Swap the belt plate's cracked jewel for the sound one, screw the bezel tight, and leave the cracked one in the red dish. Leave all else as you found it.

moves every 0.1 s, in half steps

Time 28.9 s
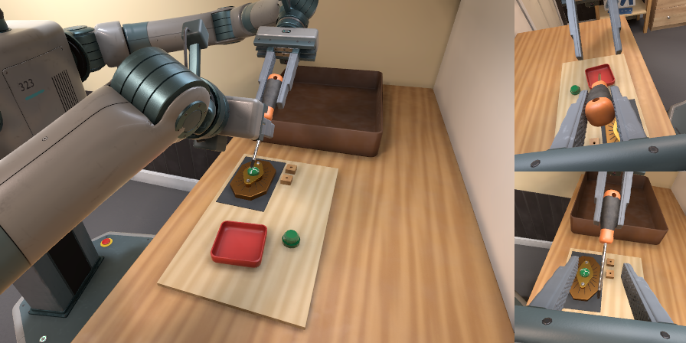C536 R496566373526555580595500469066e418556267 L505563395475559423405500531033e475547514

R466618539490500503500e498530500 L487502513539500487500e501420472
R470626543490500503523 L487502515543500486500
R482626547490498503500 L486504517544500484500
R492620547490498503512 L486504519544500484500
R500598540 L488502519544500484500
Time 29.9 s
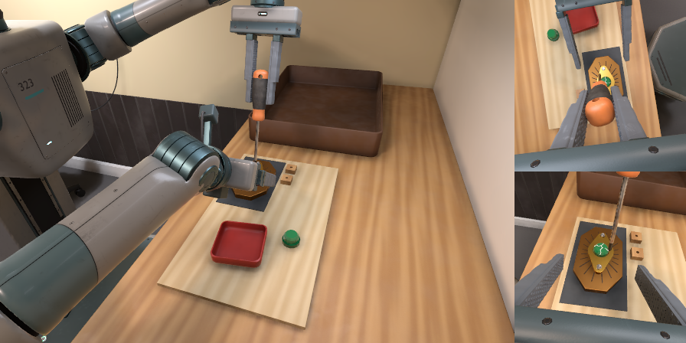C536 R493599385523563574595500470109e422567271 L501564402491596474405500532033e473516497

L488496521541500486500
L490494519539500487500
L493494515533500489500
L493494511525500490500e490468455
L493496507515500493500e492480473
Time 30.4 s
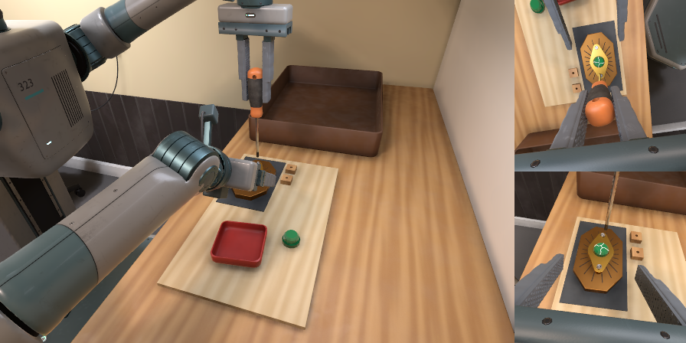C536 R493599385523563574595500470109e422567271 L499564404500600498405500532033e470507486

Le495488486
R498498504
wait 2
L498498502
R499504508 L498502504500506500500
R504512518 L500512504500516500500
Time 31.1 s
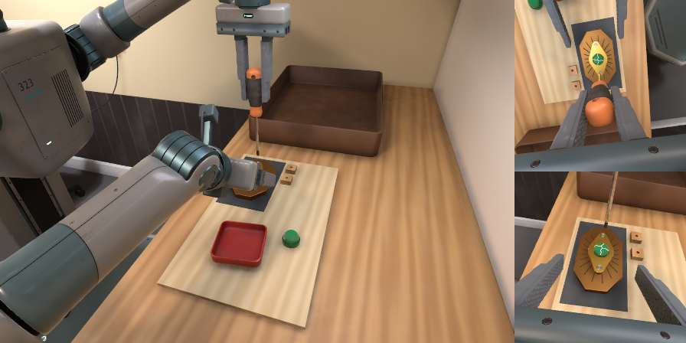C536 R493600385524563574595500470109e423567271 L499564405501600500405501532033e470505484

R507524529 L500516504500542500500
R511534535 L500514504500576502500
R509538533498500500494 L498508504500602502500
R504534522 L498502502500618500500
R501524512e509508509 L498502502500622500500e514532497
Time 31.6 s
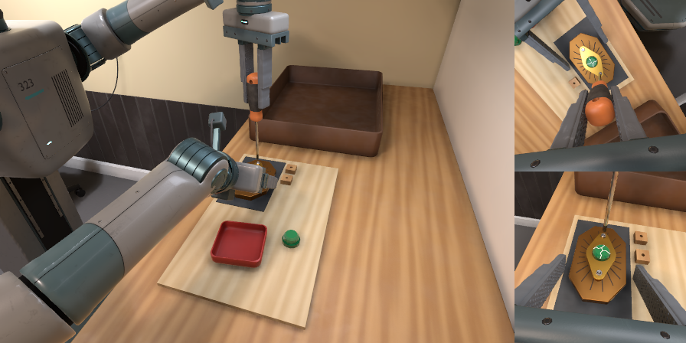C536 R495606391523563574595500470103e427570275 L499567405500600500435500576033e472511485

Re504500502 L498502502500624500500
L498502504500624500500
R498500502 L498502502500626500500
L498502504500626500500
L498502502500626500500e510526495
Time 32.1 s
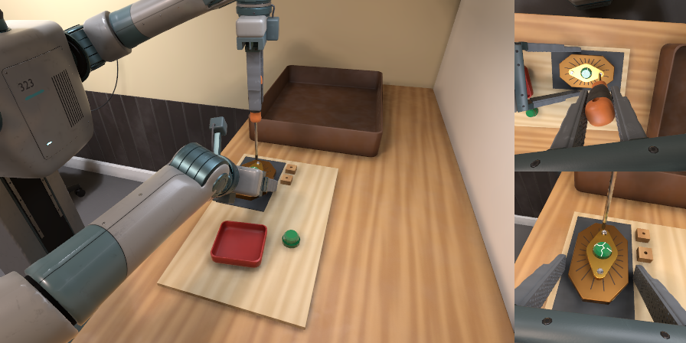C536 R495608392523563574595500470103e427570275 L499567405500600500519500598033e475517485

L498504502500624500500
L498502502500624500500
L498502502500604498500
L498500502500566498500
hold
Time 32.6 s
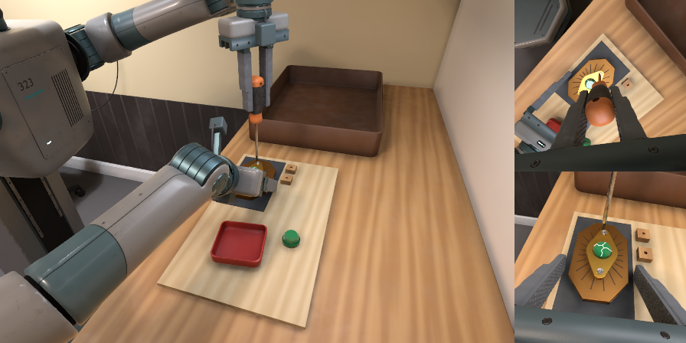C536 R495608391523563574595500470103e427570275 L499568405500600500583500556033e476522484

L498498502
R498498502500500500460
R498498502500500500460
R498498502500500500460
R498498502500500500490
R498498502500500500490
R498498502500500500490
hold
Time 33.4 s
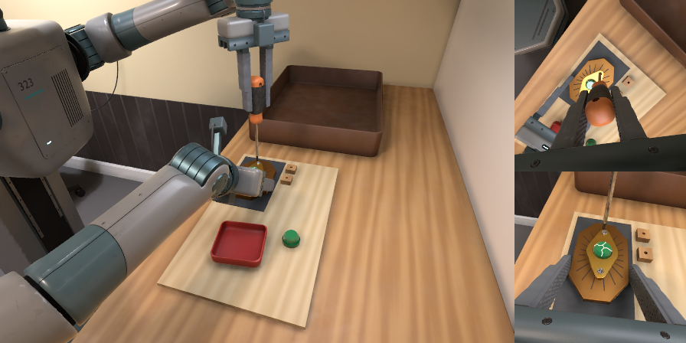C536 R495608391523563574595500470088e427570275 L499568405500600500585500552033e477522484

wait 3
L500502500
L502506498
L502512498
L500514500500494500500
L500510504500454500500
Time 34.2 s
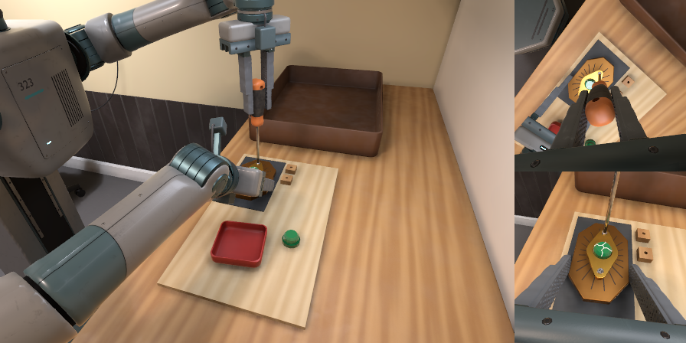C536 R495608391523563574595500470088e427570275 L500570405500600500585500553033e477523484

L500510504500410500500e496490504
L499510506500376500500
L499510506500362500500
L497508506500356500500
L497508506498354500500
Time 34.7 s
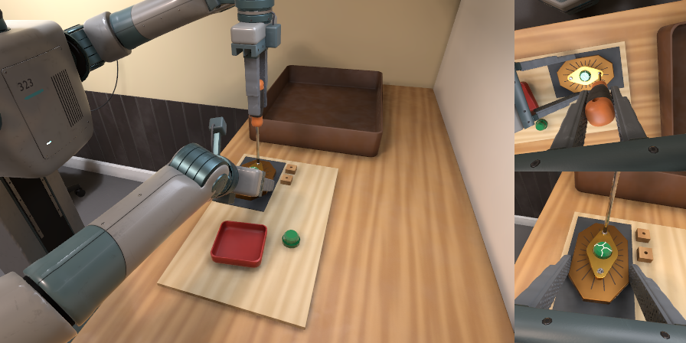C536 R495608391523563574595500470088e427570275 L500570405500600501522499598033e475519485

L497508506498354500500e491476507
L495508506498354500500e490472505
L496508504500354500500e490474501
L496508504500354500500e488472501
L496508504500354500500
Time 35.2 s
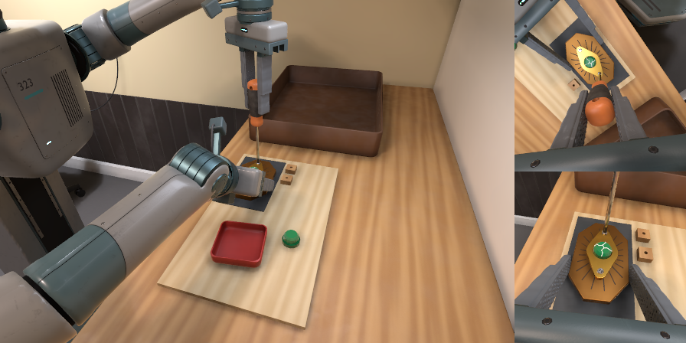C536 R495608391523563574595500470088e427570275 L499570406500600501426500567033e473512486

L494508503498354500500
L494508501498354500500
L494508501500354500500
L496508500500354500500e483466490
L496508500500354500500e481462490
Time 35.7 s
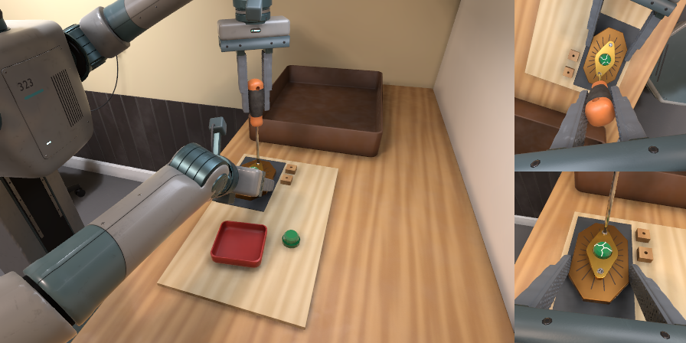C536 R495608391523563574595500470088e427570275 L499570405500600500405500470033e469505485

L496508500500354500500e481462488
L496508500500354500500e481464486
L498508498500354500500e480464482
L498508498500354500500e478464480
L498508498500354500500e476464478
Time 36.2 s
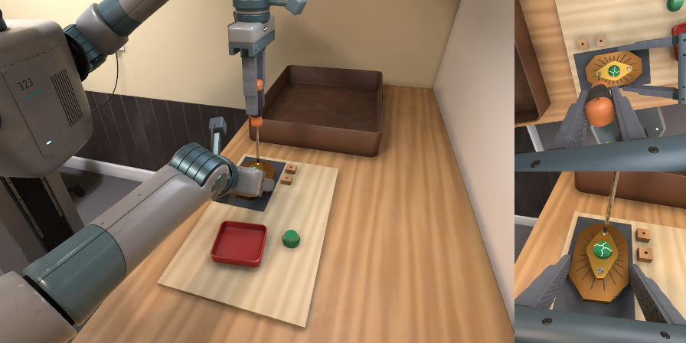C536 R495608391523563574595500470088e427570275 L499570405500600500478500402033e464496483

L500508500500354500500e474462476
L500508500500354500500
L500508500500354500500
L500508500500354500500
L500508500500362500500
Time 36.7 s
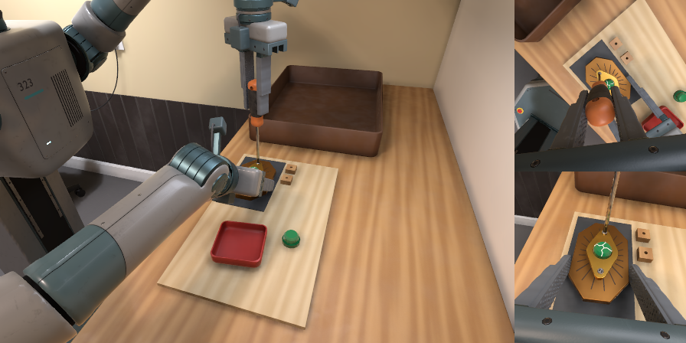C536 R495608391523563574595500470088e427570275 L499570404500600500574500432033e458487478

L500508502500402500500
L500508502500446500500
hold
hold
hold
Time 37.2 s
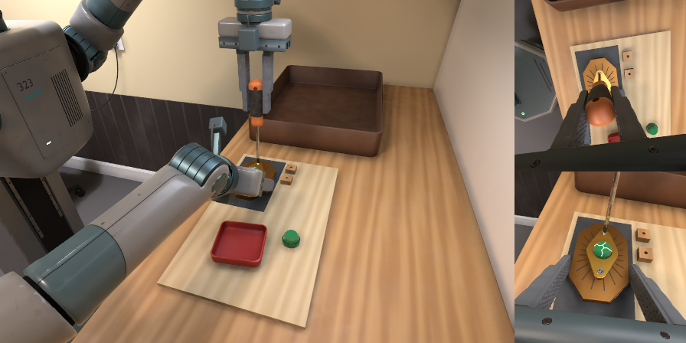C536 R495608391523563574595500470088e427570275 L499570404500600500595500470033e455483475

hold
L498498502
L498490502500508500500
L496488502500546500500
L494488501500590500500
L494492503500624500500
